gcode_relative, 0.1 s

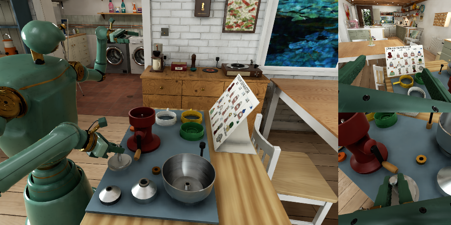R 482 -191 124, 55 57 -62, 72 -69 0, 13. L 386 463 448, 97 -23 -7, -24 -94 -22, 110. Base. Camera 720 -783 593, -8 89 -45, 100 9 1

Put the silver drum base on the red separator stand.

T1 G91 G1 X0.4 Y4.9 Z22.0 A0.0 B0.0 C0.0 S7.0
